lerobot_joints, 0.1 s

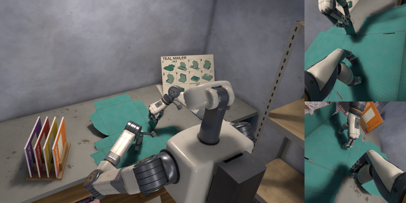R joints 49 31 -33 83 74 -83 -56, 611 -171 930, 16 -2 -99, 14 99 0, 0, tips 12 31 123, 22 42 123, 3 46 123, -10 41 60, -21 40 55. L joints 43 19 -56 99 36 -72 18, 537 -22 856, 0 0 -100, -75 66 0, 49, tips 14 -13 123, 23 -78 125, 6 -76 124, -10 -42 60, -21 -40 54. Torso joints 701. Base. Camera -474 625 1923, 69 -49 -54, -53 -84 8
{"right_j1.pos": 48.7, "right_j2.pos": 30.7, "right_j3.pos": -33.1, "right_j4.pos": 82.5, "right_j5.pos": 74.2, "right_j6.pos": -83.5, "right_j7.pos": -56.2, "right_grip.pos": 0, "right_thumb_x.pos": 12.2, "right_thumb_y.pos": 30.7, "right_thumb_z.pos": 122.7, "right_index_x.pos": 21.9, "right_index_y.pos": 42.4, "right_index_z.pos": 122.8, "right_middle_x.pos": 2.9, "right_middle_y.pos": 45.6, "right_middle_z.pos": 122.7, "right_ring_x.pos": -9.7, "right_ring_y.pos": 40.5, "right_ring_z.pos": 60.2, "right_little_x.pos": -21.1, "right_little_y.pos": 39.9, "right_little_z.pos": 54.6, "left_j1.pos": 42.9, "left_j2.pos": 18.7, "left_j3.pos": -55.8, "left_j4.pos": 98.8, "left_j5.pos": 35.5, "left_j6.pos": -71.6, "left_j7.pos": 18.2, "left_grip.pos": 51, "left_thumb_x.pos": 14.1, "left_thumb_y.pos": -12.8, "left_thumb_z.pos": 123.4, "left_index_x.pos": 23.4, "left_index_y.pos": -78.0, "left_index_z.pos": 124.5, "left_middle_x.pos": 5.8, "left_middle_y.pos": -76.0, "left_middle_z.pos": 124.4, "left_ring_x.pos": -9.6, "left_ring_y.pos": -41.9, "left_ring_z.pos": 60.0, "left_little_x.pos": -21.5, "left_little_y.pos": -40.2, "left_little_z.pos": 54.2, "t1.pos": 700.9, "forward.pos": 0.0, "left.pos": 0.0, "turn_left.pos": 0.0}

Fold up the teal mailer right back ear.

{"right_j1.pos": 45.8, "right_j2.pos": 33.1, "right_j3.pos": -33.9, "right_j4.pos": 89.8, "right_j5.pos": 71.2, "right_j6.pos": -79.7, "right_j7.pos": -48.8, "right_grip.pos": 0, "right_thumb_x.pos": 18.7, "right_thumb_y.pos": 52.2, "right_thumb_z.pos": 115.6, "right_index_x.pos": 18.8, "right_index_y.pos": 33.9, "right_index_z.pos": 118.5, "right_middle_x.pos": 4.9, "right_middle_y.pos": 35.6, "right_middle_z.pos": 118.5, "right_ring_x.pos": -9.8, "right_ring_y.pos": 41.1, "right_ring_z.pos": 57.7, "right_little_x.pos": -20.9, "right_little_y.pos": 39.9, "right_little_z.pos": 53.4, "left_j1.pos": 41.1, "left_j2.pos": 19.1, "left_j3.pos": -56.5, "left_j4.pos": 97.6, "left_j5.pos": 34.0, "left_j6.pos": -69.0, "left_j7.pos": 17.9, "left_grip.pos": 35, "left_thumb_x.pos": 15.1, "left_thumb_y.pos": -19.6, "left_thumb_z.pos": 124.0, "left_index_x.pos": 23.4, "left_index_y.pos": -76.6, "left_index_z.pos": 124.8, "left_middle_x.pos": 5.8, "left_middle_y.pos": -76.7, "left_middle_z.pos": 124.4, "left_ring_x.pos": -9.7, "left_ring_y.pos": -41.9, "left_ring_z.pos": 58.9, "left_little_x.pos": -21.2, "left_little_y.pos": -40.2, "left_little_z.pos": 54.2, "t1.pos": 698.2, "forward.pos": 0.1, "left.pos": 0.0, "turn_left.pos": 0.0}
